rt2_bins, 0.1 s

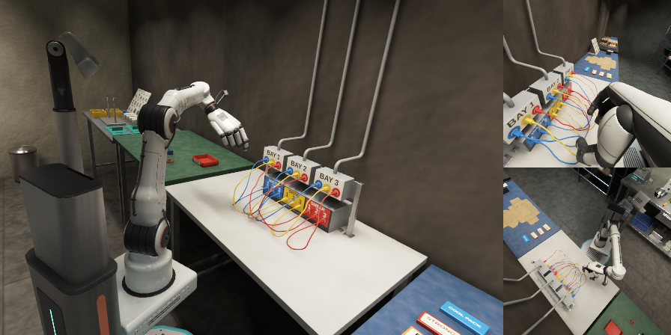R 602 28 309, 42 -16 -89, -35 -94 1, 38, tips 20 26 167, 21 108 169, 9 62 105, -14 57 94, -30 55 85. Base. Camera -457 -654 686, 81 47 -35, 52 -85 9

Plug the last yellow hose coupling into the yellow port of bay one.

0 123 130 130 128 128 128 184 128 128 128 128 128 128 128 128 128 128 128 128 128 128 128 128 128 128
